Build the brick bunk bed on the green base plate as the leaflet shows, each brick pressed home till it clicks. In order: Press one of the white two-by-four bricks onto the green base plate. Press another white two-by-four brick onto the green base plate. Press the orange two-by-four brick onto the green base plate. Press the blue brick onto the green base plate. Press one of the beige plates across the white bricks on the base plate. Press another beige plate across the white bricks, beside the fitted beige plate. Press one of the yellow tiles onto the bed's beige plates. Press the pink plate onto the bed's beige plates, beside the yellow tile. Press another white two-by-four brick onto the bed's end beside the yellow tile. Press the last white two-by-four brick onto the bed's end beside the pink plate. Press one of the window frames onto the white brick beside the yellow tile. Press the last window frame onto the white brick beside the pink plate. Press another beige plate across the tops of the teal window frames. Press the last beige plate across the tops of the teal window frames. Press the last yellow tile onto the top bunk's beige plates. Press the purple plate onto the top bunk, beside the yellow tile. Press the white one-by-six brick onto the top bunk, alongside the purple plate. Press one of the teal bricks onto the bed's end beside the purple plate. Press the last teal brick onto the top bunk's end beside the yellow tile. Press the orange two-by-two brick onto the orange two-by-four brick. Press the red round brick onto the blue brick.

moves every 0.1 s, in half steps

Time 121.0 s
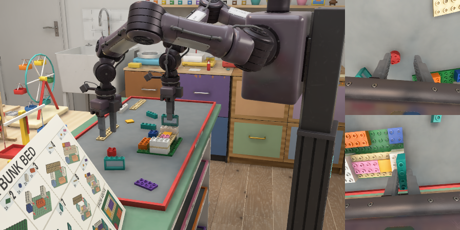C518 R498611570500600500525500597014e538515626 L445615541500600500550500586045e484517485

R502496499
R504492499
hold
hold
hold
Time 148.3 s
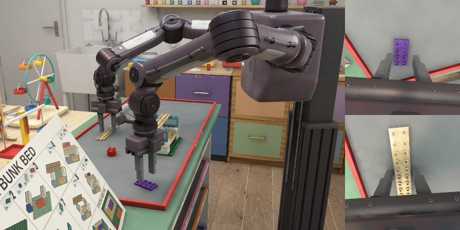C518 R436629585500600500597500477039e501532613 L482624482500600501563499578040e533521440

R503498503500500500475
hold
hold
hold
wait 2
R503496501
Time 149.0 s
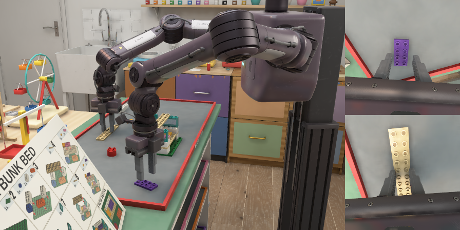C518 R436629585500600500597500477025e501532613 L482624482500600501563499578040e533521440

R503486501
R504474501
R512466498
R521462493
R535458484
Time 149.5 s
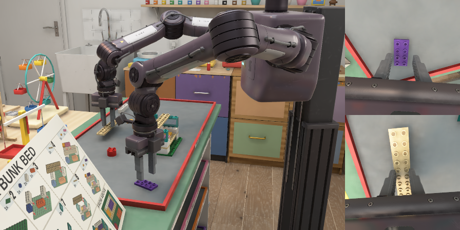C518 R438623584500600500597500477024e502527616 L482624482500600501563499578040e533521440

R547454478
R559454469
R568454464
R572454463
R570456464e514462510
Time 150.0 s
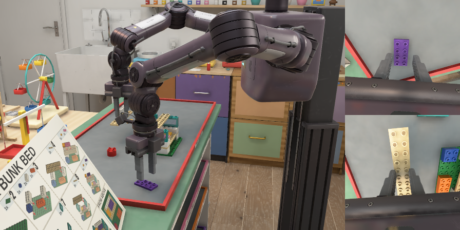C518 R454610575499600501597501477024e505519625 L482624482500600501563499578040e533521440

R569460462499502498500e513458502
R571462461e511468501
R572466463e511464496
R570472464500500500500e512464492
R569480462
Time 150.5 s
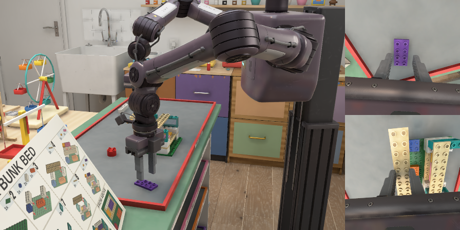C518 R473600565499600500597501476024e509508626 L482624482500600501563499578040e533521440

R571486461
R570492464e499490485
R568500464499502498500e503480478
R561506467e501486477
R550510474e495500480
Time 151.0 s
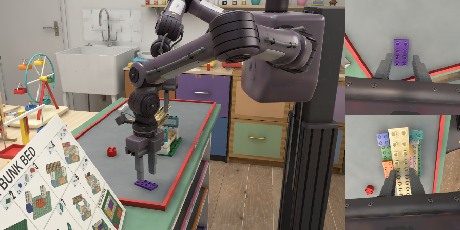C518 R492599554500600501597500475024e510504622 L482624482500600501563499578040e533521440

R537516483
R522518490
R511512496
hold
hold
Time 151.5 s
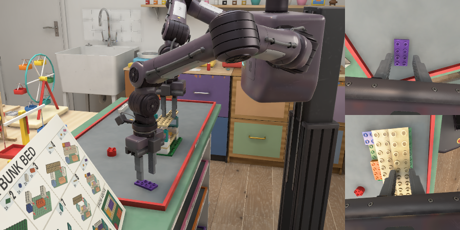C518 R497603551500600500597500476024e509505619 L482624482500600501563499578040e533521440

hold
R503506503
R503514503
R501512502
R501506502
R501504502
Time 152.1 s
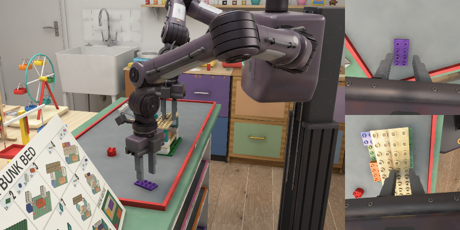C518 R497605551500600500597500476024e508507619 L481624482500600501563499578040e533521440

R501504502
R503504501
R503504501
R503506501
R503508501
hold
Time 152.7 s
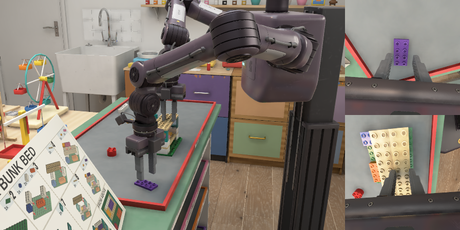C518 R497606551500600500597500475024e508507619 L482624482500600501563499578040e533521440

R503508501500500500500
hold
hold
R503504501
R503502501500500500510
R503502501500500500508
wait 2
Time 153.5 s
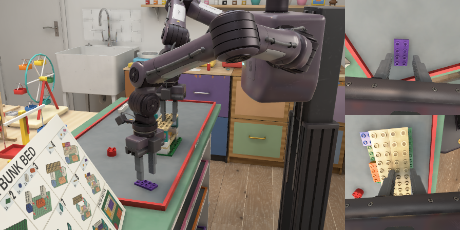C518 R497606551500600500597500475034e508507618 L482624482500600501563499578040e533521440

R499500504
R501494504
R501488504
R503490501
hold
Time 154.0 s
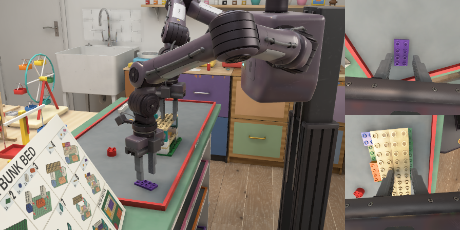C518 R497605551500600501597500475032e508507619 L481624482500600501563499578040e533521440

R503498501
hold
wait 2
R503498501498500501481
hold
R501500504
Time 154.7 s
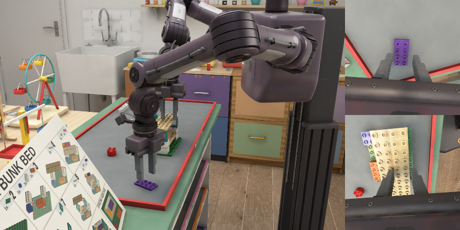C518 R497605551500600500597500475032e508507619 L482624482500600501563499578040e533521440

hold
hold
hold
R503502501
R503506501
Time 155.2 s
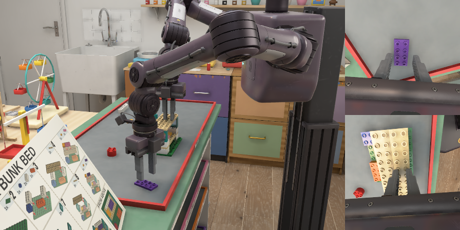C518 R497605551500600500597500475013e508507619 L482624482500600501563499578040e533521440

R503508501
R503510501
R503514501
R503516501
R503514501
hold
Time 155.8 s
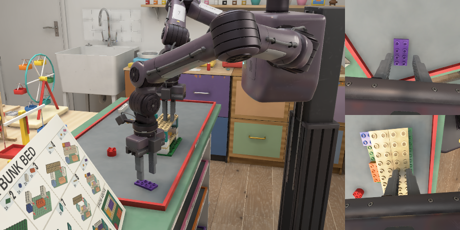C518 R497606551500600500597500475014e508508619 L482624482500600501563499578040e533521440

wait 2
R503508501
R503500501
R503488501
R501474504e508482499
R499470511500498500500
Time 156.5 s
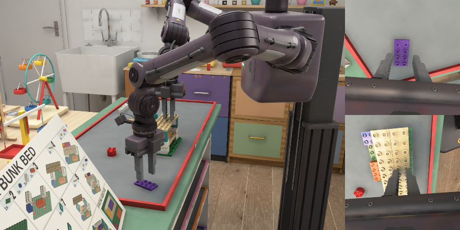C518 R497604551500600500597500475013e508506619 L481624481500600501563499578040e533521440

R492474520500494500532
R481480536500490500500
R471484550500486500500
R462490563500482500500
R457494574500478500500
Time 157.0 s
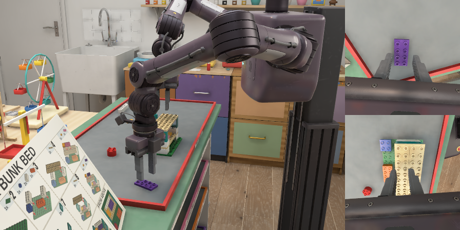C518 R490599562500600500599500486029e512503629 L481624482500600501563499578040e533521440

R454500577500478500500e519498544
R454506577501478502500e519498538
R454512577501476502500e515504533
R454518577500476500500e510510528
R454528577500478500500e505518526
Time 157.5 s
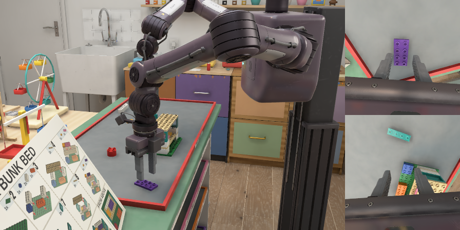C518 R476601584500600500600500509045e517504640 L482624482500600501563499578040e533521440

R454536577501478502500e499534528
R454540577501478502500e495548529
R456544576500478500500e494546521
R454546577500476500500e492546515
R455544574501476502500e491544510
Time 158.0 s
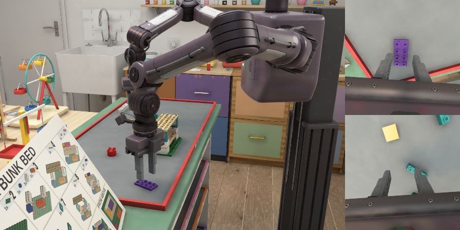C518 R463613605500600499595500531045e517515648 L482624482500600500563499578040e533521440

R461542566501480502500e491536503
R469538553501484502500e489538499
R479532537501488502500
R489524523
R495512510501498502500
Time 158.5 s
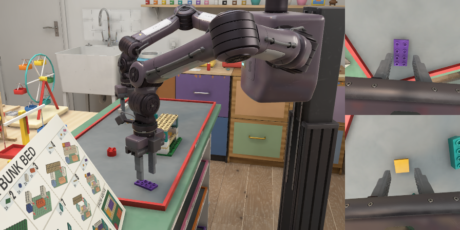C518 R454623618500600500590500543045e516523649 L481624482500600500563499578040e533521440

hold
hold
R503498497500500500500
R502500499
R502508499
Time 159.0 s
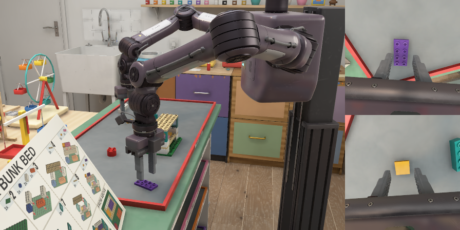C518 R454624618500600500590500544045e516523649 L482624482500600500563499578040e533521440

R502518499500498500500e492520494
R502522499e492526496
R503522501e492524494
R502516499
R502510499
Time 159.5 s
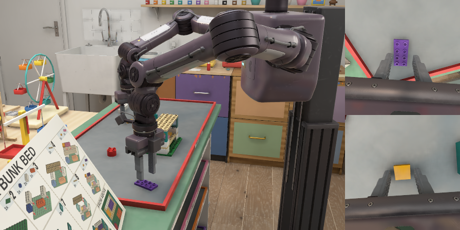C518 R454630618500600500590500544045e515528649 L481624482500600500563499578040e533521440

R502504499
hold
hold
R502498499500500500475
hold
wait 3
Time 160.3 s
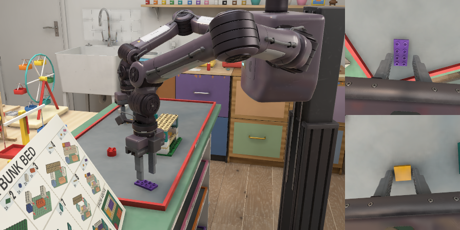C518 R454630618500600500590500544031e514528648 L482624482500600500563499578040e533521440

hold
hold
hold
R503492501
R503480501
R505468496
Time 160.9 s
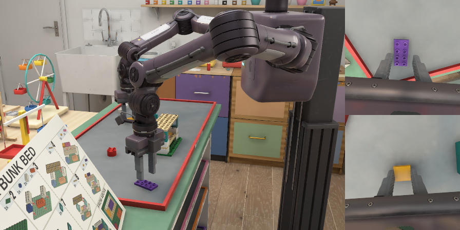C518 R454628618500600500590500544031e515528649 L481624482500600500563499578040e533521440

R511462490500496500500
R518460479500490500500
R527458468500486500500
R535454454500480500500
R545454445500474500500
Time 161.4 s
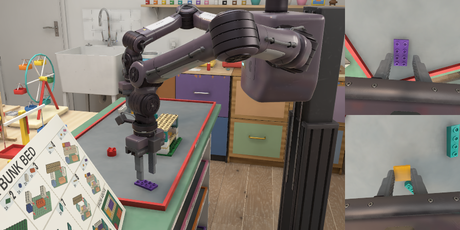C518 R461616609499600500583501556031e517522651 L482624482500600500563499578040e533521440

R549454439499472498500
R551456438499472498500
R551458438500472500500e497472484
R548460437500472500500e496460476
R548462437499472498500e494458470
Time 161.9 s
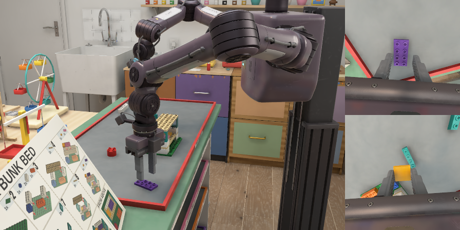C518 R474604592499600500564501577031e518514649 L482624482500600500563499578040e533521440

R551468438499472498500e492470471
R549474439500472500500e490478472
R549482439500472500500
R549488439499472498500
R549496439499472498500
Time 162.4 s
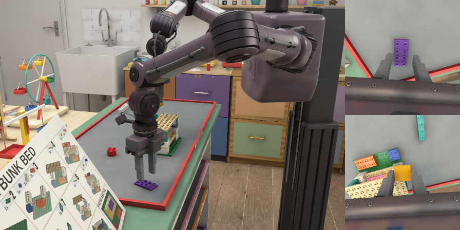C518 R488599575500600500541500591031e516508641 L482624482500600500563499578040e533521440

R546502442500474500500
R540508450498478501500
R530514464498484501500
R519518476500490500500
R513516487500494500500
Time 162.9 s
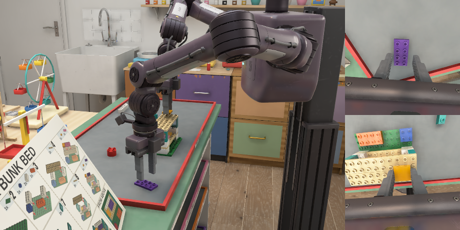C518 R496603564500600500525500597031e511508632 L482624482500600501563499578040e533521440

R506508498
hold
hold
hold
R501502502
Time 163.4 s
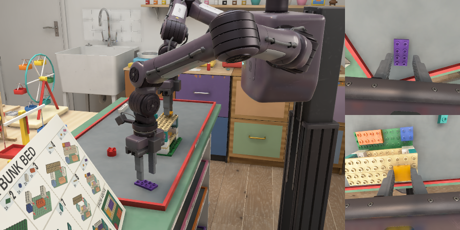C518 R496604564500600500525500597031e511509632 L482624482500600501563499578040e533521440

R501506502
R501508502
R503510501
R503508501
R503506501
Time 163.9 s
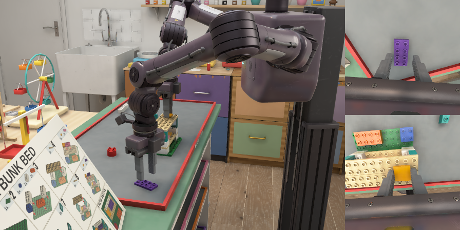C518 R496606564500600500525500597031e510510631 L482624482500600501563499578040e533521440

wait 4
R503502501500500500510
R503500501500500500508
hold
hold
hold
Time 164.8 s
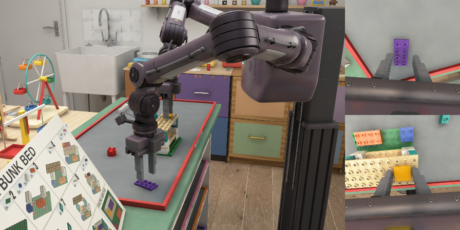C518 R496606564500600500525500597039e510510631 L482624482500600501563499578040e533521440

hold
hold
R501492502
R501486502e504490499
Re503490497
hold
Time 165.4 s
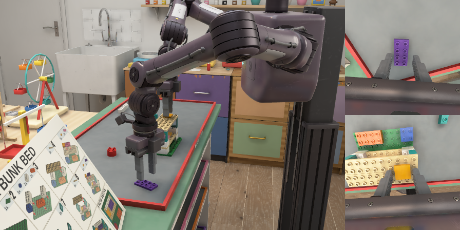C518 R496604564500600500525500597039e511508631 L482624482500600501563499578040e533521440

R503498501
hold
R503498501500500500475
R503500501
hold
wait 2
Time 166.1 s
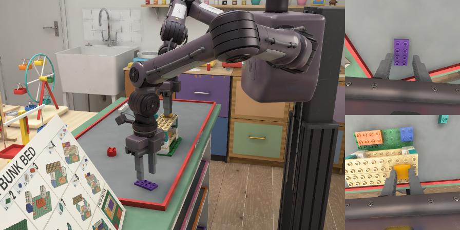C518 R496604564500600500525500597015e511508631 L482624482500600501563499578040e533521440

hold
hold
R503502501
R503506501
R501508502
R501512502
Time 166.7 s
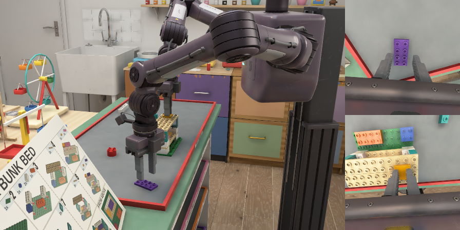C518 R496605564500600500525500597014e511509631 L482624482500600501563499578040e533521440

R501516502
R501516502
hold
hold
hold
R501508502 L499508498500494500500
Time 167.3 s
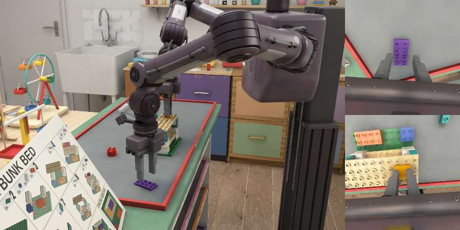C518 R496606564500600500525500597014e510509631 L482624482500600501563499578040e533521440

R501502502 L499516496500490500500
L499518496
L502516499
L503512501
L503508501
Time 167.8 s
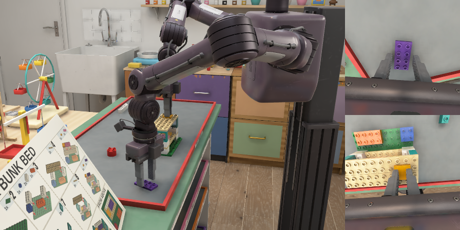C518 R496606564500600500525500597014e511509631 L481629481500600501559499581040e532523440

hold
L501500502
L501500502500500500475
hold
hold
hold
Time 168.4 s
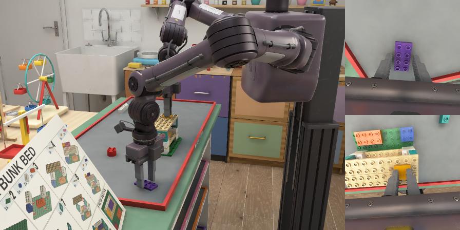C518 R496606564500600500525500597014e511509631 L481629481500600501559499580037e532524440

hold
hold
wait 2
R501498502 L503496501
R501486502 L503486501
R501474504 L501474502
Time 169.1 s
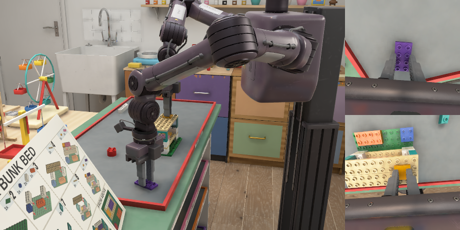C518 R496605564500600500525500597014e511509631 L481628481500600501559499580025e533523440

R499474511498504501500 L503464508498502501500
R494480519498510501516 L506460517498508501500
R484486535500516500500 L509458533500516500500
R473492551500522500500 L509456545500522500500
R465498565500530500500 L511456557500528500500
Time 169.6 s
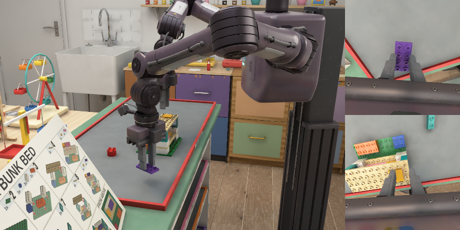C518 R492600571500600499536501593030e515508638 L482618487500600500568500573025e533518441

R460504575500534500500e520508542 L514454565500532500500
R459508579500536500500e522510541 L513454570500534500500
R459508579500536500500e521514537 L512456568500534500500e478468541
R459512579500536500500 L514460567500534500500
R459514577501536502500 L515462569500534500500
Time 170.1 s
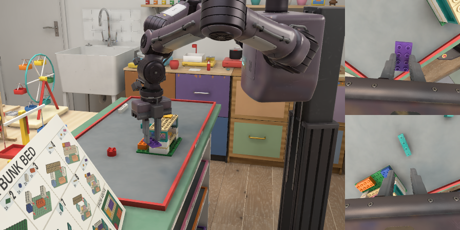C518 R480602592500600499566501575030e521511651 L485605506500600500588500548025e528510450

R459518577503536501500 L515466569500534500500
R459520577502536499500 L514470567500534500500
R459522577500536500500 L514478565500534500500
R459520577501536502500e503514509 L512484566500534500500
R459520577501536502500e499510503 L512490568502534499500
